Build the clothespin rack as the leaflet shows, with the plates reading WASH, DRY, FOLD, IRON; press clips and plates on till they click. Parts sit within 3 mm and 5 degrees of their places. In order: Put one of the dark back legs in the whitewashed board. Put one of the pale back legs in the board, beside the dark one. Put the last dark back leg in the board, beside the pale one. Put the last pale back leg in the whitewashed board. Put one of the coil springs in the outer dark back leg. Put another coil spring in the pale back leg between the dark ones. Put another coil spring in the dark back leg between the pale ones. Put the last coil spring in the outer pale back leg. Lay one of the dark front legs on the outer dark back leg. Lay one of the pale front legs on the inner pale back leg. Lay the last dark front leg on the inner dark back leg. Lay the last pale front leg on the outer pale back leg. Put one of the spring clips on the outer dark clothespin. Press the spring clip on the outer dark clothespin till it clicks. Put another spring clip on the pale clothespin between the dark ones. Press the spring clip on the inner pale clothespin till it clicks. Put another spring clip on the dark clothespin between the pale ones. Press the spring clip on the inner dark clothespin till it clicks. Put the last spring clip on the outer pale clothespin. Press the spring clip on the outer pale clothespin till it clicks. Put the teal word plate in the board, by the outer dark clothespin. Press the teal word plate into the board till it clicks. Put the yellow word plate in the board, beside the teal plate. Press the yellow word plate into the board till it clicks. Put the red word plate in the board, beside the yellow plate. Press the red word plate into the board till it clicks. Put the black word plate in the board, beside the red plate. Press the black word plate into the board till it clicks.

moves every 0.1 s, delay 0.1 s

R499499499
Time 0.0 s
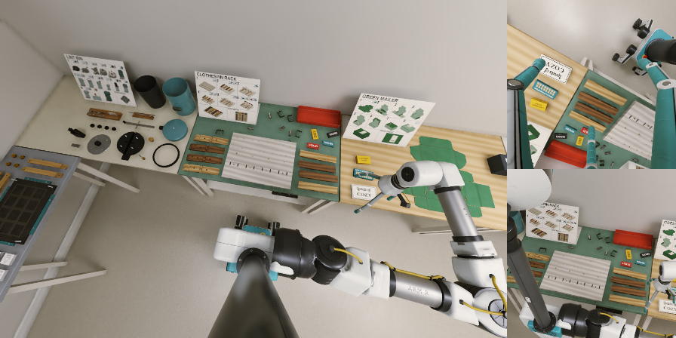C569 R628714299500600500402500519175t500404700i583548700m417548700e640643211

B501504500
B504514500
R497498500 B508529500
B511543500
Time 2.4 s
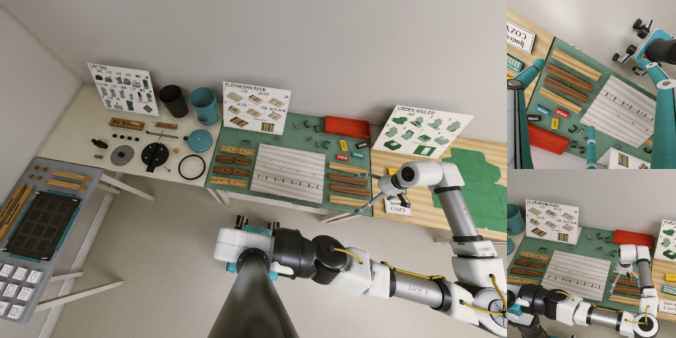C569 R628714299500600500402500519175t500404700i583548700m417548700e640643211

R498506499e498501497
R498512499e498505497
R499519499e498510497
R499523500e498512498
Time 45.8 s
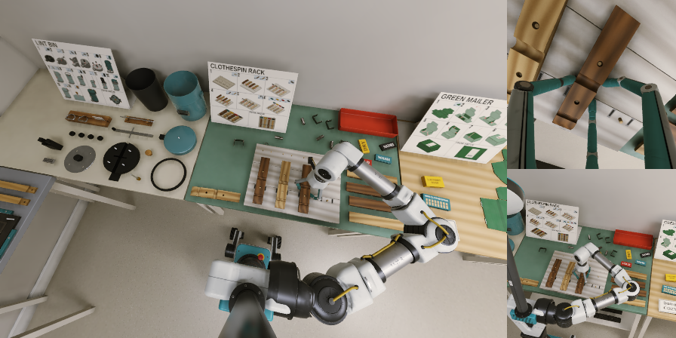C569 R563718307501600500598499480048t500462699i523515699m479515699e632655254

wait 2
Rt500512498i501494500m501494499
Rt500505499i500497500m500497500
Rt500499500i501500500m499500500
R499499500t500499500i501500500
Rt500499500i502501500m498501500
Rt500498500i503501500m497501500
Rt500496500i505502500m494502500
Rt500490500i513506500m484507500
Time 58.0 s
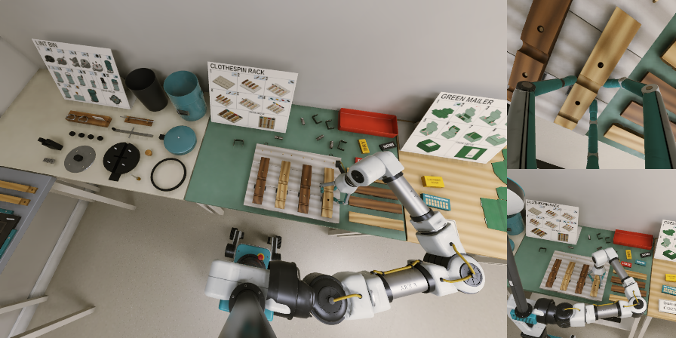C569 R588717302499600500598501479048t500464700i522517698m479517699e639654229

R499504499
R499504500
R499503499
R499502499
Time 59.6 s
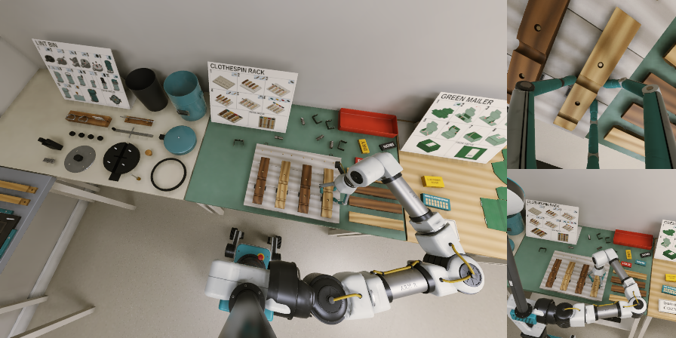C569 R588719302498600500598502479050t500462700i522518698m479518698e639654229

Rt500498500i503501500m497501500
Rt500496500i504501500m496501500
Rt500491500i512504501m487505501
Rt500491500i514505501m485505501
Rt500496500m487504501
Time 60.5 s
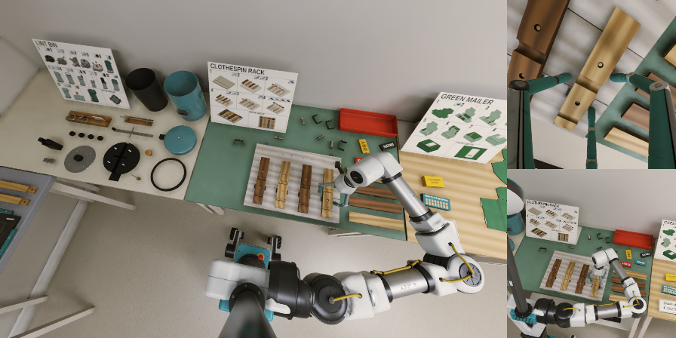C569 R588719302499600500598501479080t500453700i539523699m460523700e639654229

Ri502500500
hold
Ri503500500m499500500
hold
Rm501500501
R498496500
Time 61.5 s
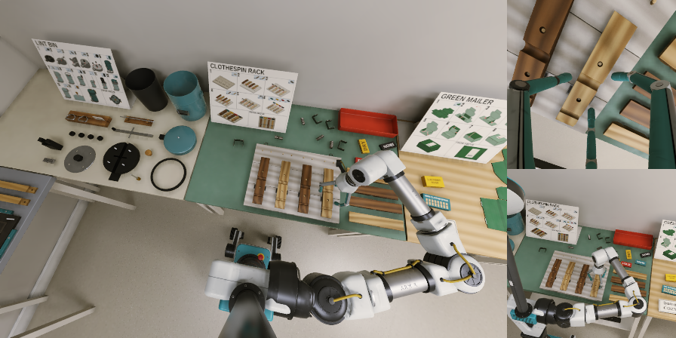C569 R588713302498600500598502479082t500453700i541523699m458524700e639654230

R498437499
R498436499
R498442499
R499453499e497487510
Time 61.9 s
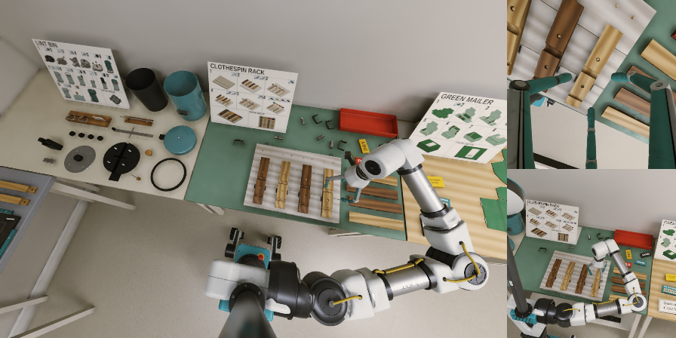C569 R588694302498600501598502479081t500453700i541523699m460523699e638650233

R499470499e498491506
Re499493501
hold
hold
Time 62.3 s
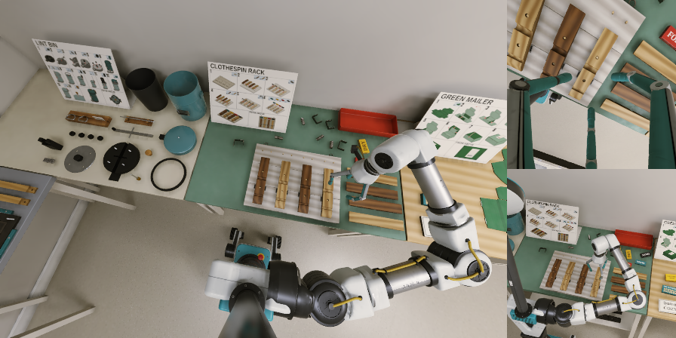C569 R588685302498600500598502479081t500453700i541523699m460523699e638646236

hold
hold
R499503500e500510502
R499511500499500500500e501525507
R499522501e502541512
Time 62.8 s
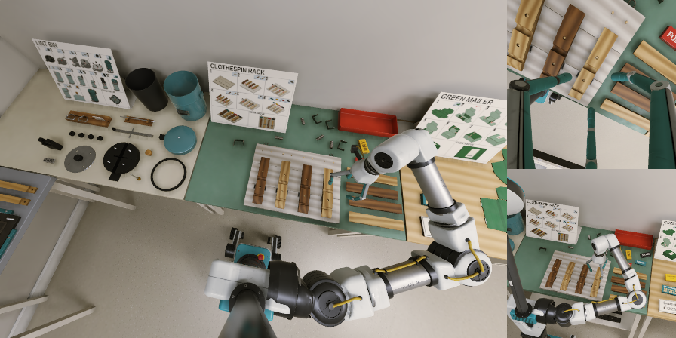C569 R588685302499600500598501479081t500453700i541523699m460523699e638646236

R499531501e503546511
R499535501e504544507
R499533499e505536502
R499530498e505532501
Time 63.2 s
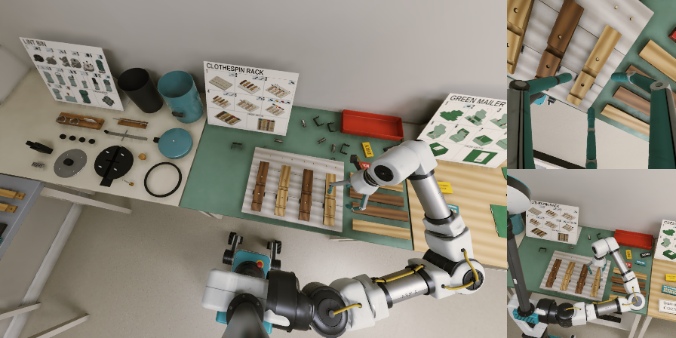C569 R586686292498600499598501479081t500453700i541523699m460523699e636649229

R498525498e505529501
R498518498e505526502
R498508497501500500500e504518500
hold
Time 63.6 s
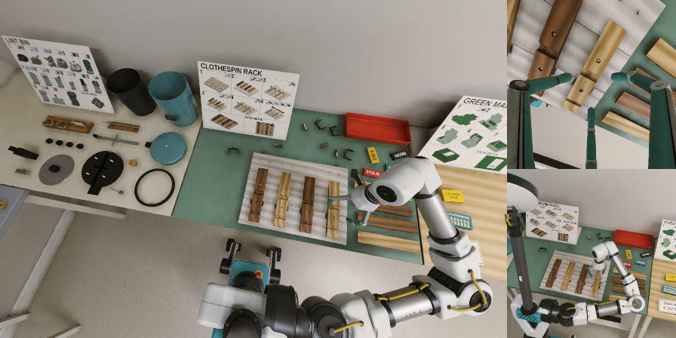C569 R584684279498600499598501479081t500453700i541523699m460523699e635649218

hold
hold
hold
hold
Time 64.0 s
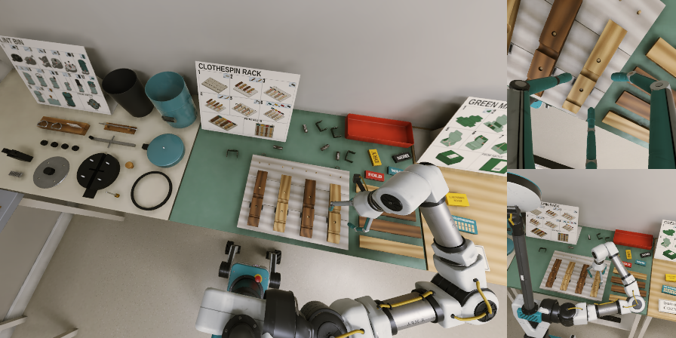C569 R583681275498600500598502479081t500453700i541523699m460523699e635648215

B503497500
B512488500
B523476500
B530468500
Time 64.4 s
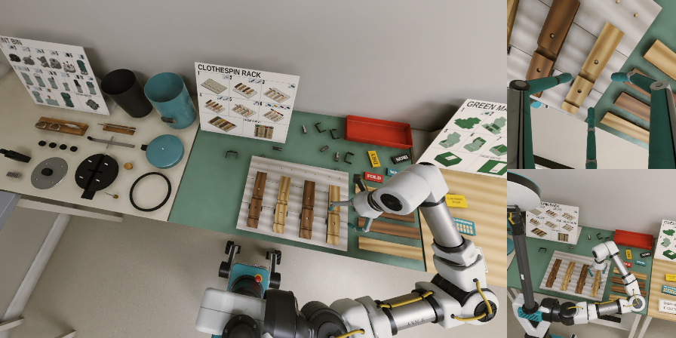C569 R585681276499600500598501480081t500453700i541523699m460523699e637649214

B531467500
R502499498500500500500 B525474500
B514487500
hold
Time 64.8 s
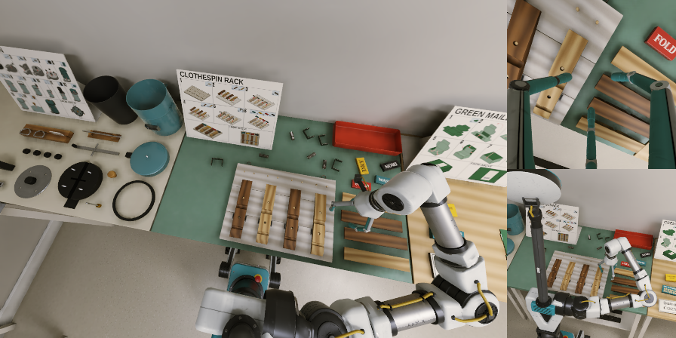C569 R583682275498600500598502479081t500453700i541523699m460523699e632648213

hold
hold
hold
hold
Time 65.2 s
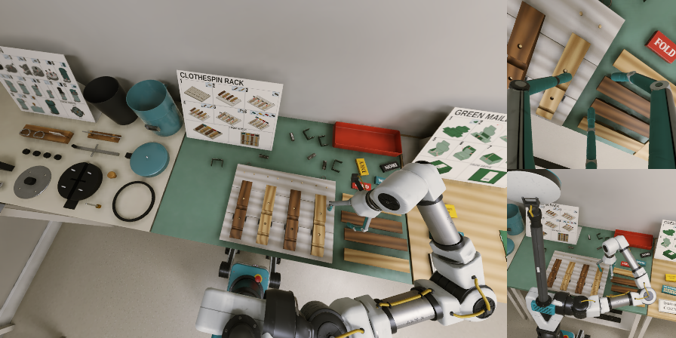C569 R583681276499600500598501480081t500453700i541523699m460523699e635648216

hold
hold
hold
hold
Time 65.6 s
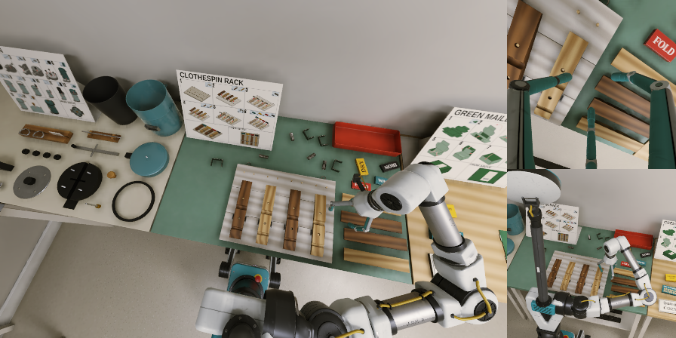C569 R583682276499600500598501479081t500453700i541523699m460523699e635648215

R495499506500508500500t500502500i498499500m502500500e500496501
R492499514500518501500t500505500i496498500m505498500e497494510
R488499524499529502500t500505500i496498500e496490516
R485500531498536502500t500505500i496498500m504497500e494490523
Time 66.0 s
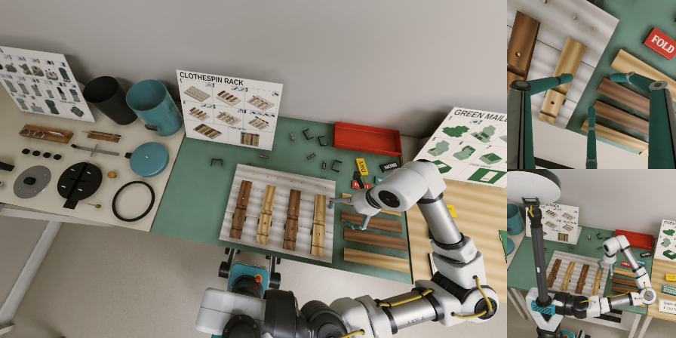C569 R582682278498600500595502469074t500457700i538522699m463522699e635647216

R484500535498542502500t500505500i496498500m504497500
R482501537498544502500t500501500i499500500m501500500e491490528
R482501538498546502500t500511498i486492498m514492498e490488527
R482500538498546502500t500501500i498499500m502499500
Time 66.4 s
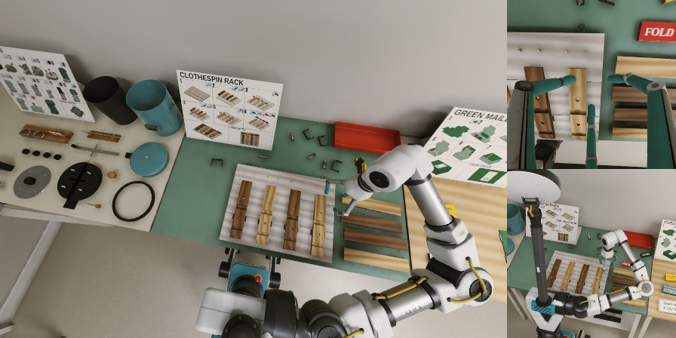C569 R577682289495600499571502430066t500461700i534520699m466520699e632644226

R482500538497546502500t500509498i490494498m510494498
R482500538497546502500t500495501i505503501m494503501
R482501539497546502500
R482501538496546502500
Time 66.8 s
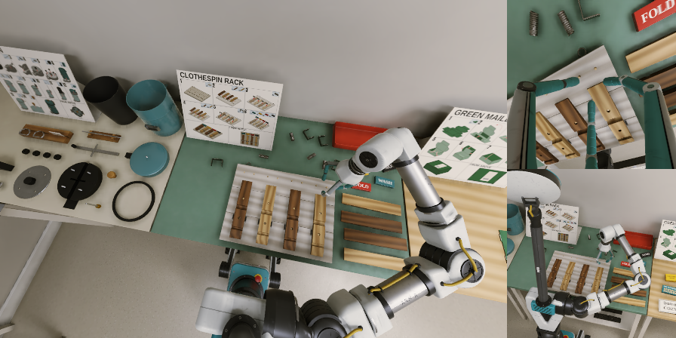C569 R572683302492600498527500404054t500466699i528517699m472516699e628641236

R482501538496546502500t500499500
R482501538495546502500e483496528
R482500538495546502500
R482500538494546502500
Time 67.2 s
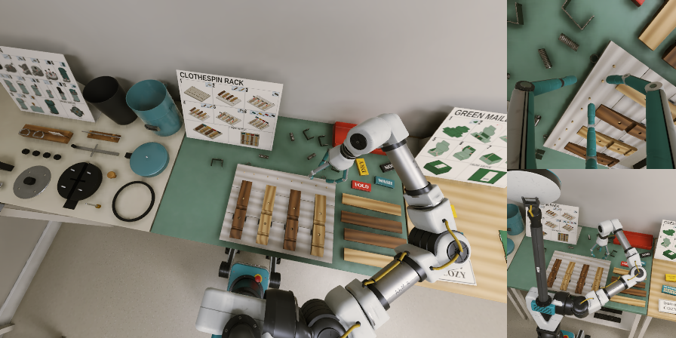C569 R566683315488599497476495403061t500463699i532519699m468518699e623640246

R482500538494546502500
R482501538494546501500
R482501538493546501500
R481500538493546501500
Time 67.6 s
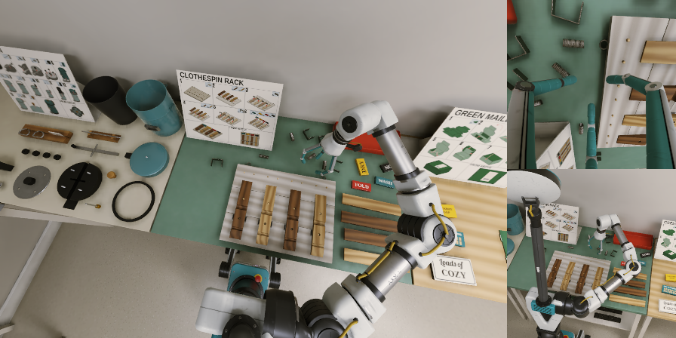C569 R561684327485599497432487428061t500463699i532519699m468518699e616638255

R482500538493546501500
R482500538493545501500
R482500538492545501500
R482500538492545502500
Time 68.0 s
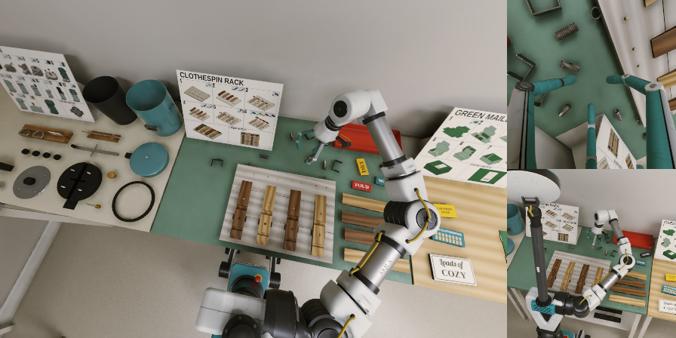C569 R555684340482598497406482472061t500463699i532519699m468518699e608637264

R482501538491545501500
R482501538491545501500
R482501538490545501500
R482501538490545501500
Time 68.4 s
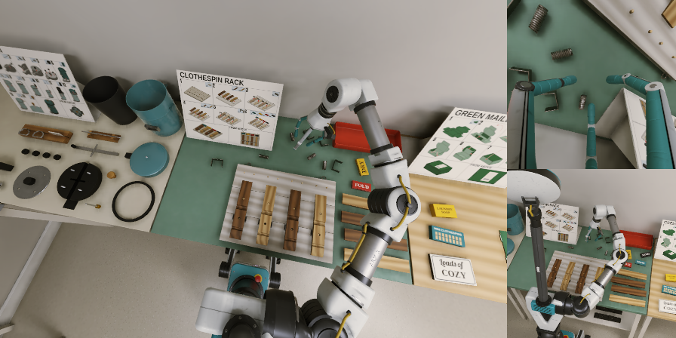C569 R550685352478598496405480523061t500463699i532519699m468518699e597636273

R482502536490544501500
R483503534491541500500
R486508527493534500500
R490511520495525500500
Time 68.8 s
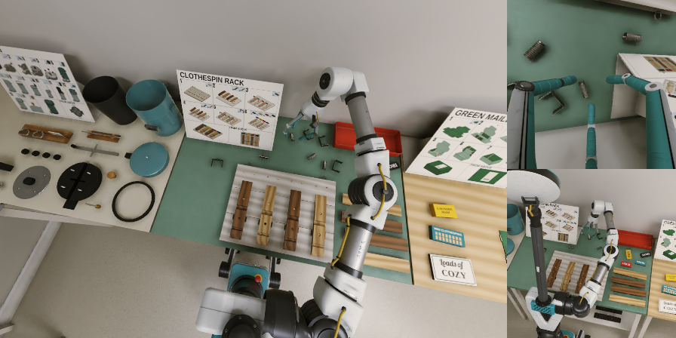C569 R544686364475597496427484567061t500463699i532519699m468518699e583635281

R494510511497515500500
hold
hold
hold
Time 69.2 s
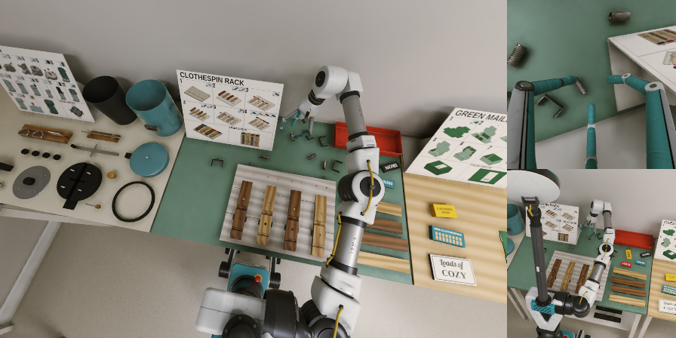C569 R543689369474597496440487579061t500463699i532519699m468518699e577637284

R499499499
hold
hold
hold
hold
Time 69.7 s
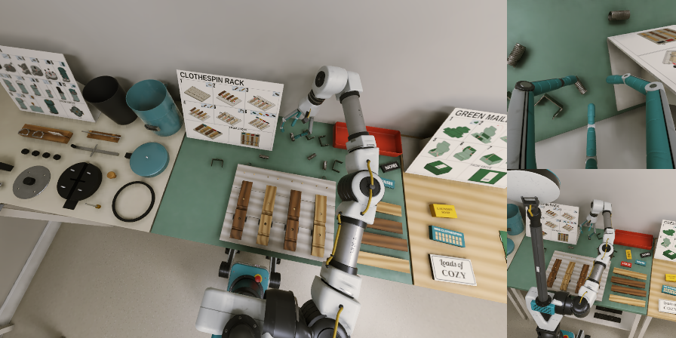C569 R543689369474597496440487579061t500463699i532519699m468518699e577637284

hold
R499499497
hold
R500499497
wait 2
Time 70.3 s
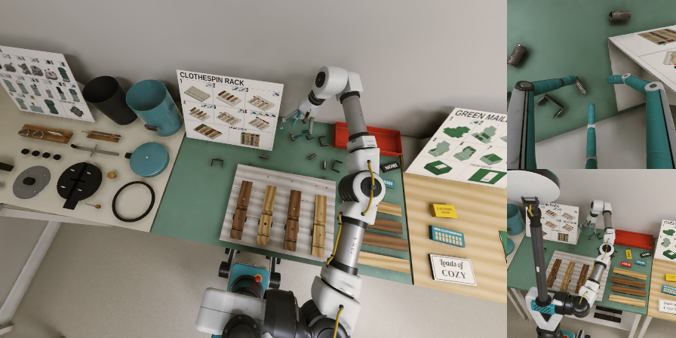C569 R543689369474597496440487579061t500463699i532519699m468518699e577637284

hold
R500512495500499500500
R502524493500497500500
R502532493
R502530495
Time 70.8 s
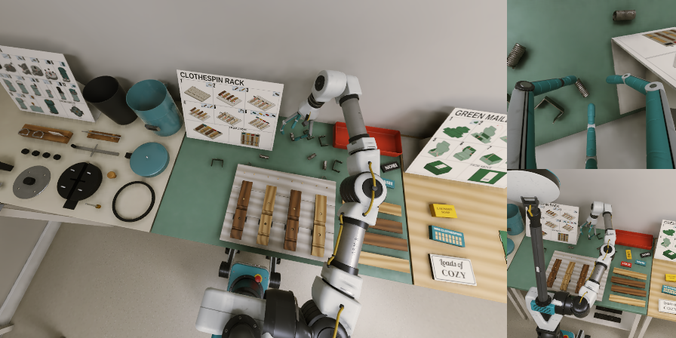C569 R543694368474597496439487578061t500463699i532519699m468518699e579638284

R500519497
R499510498
hold
hold
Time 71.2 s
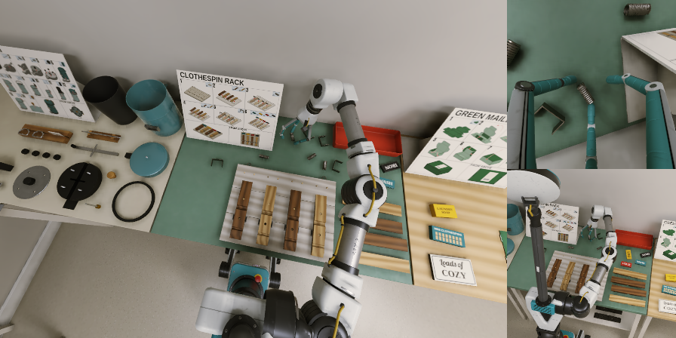C569 R544700367474596496438487577061t500463699i532519699m468518699e582643283

Rt500503500i498498500m502499500
Rt500508500i493496500m507496500
Rt500502500i498499500m502499500
Rt500506499i492496499m508495499
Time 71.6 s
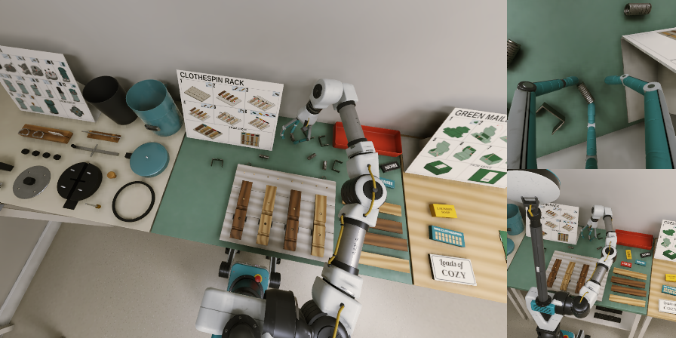C569 R544700367474597496438487577052t500468699i528516699m472517699e582643283

Rt500507498i491495498m509494498
hold
Rt500507499i495497499m508493498
hold
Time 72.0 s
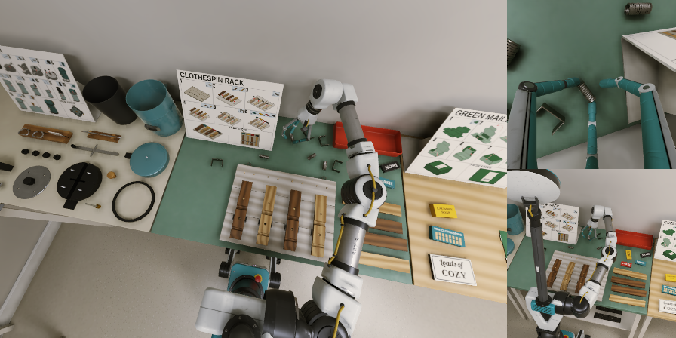C569 R544700367474597496438487577042t500470698i519511698m475517699e582643283

Rm507492498
Rm506491498
hold
R498490499
R499476499
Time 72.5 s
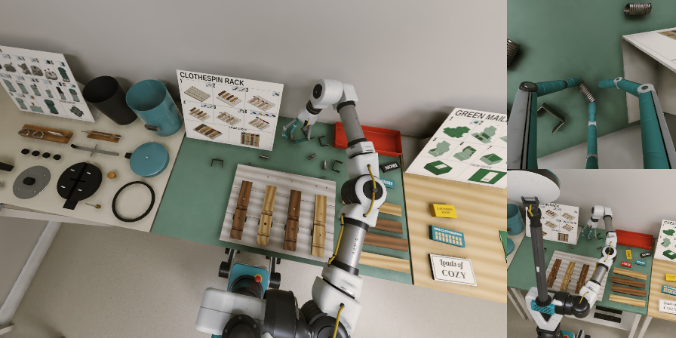C569 R544700367474597496438487577041t500470699i518511697m475517699e582643283

R497456496500499500500
R494440492500497499500
R485438479501492499500
R473449462501485498500
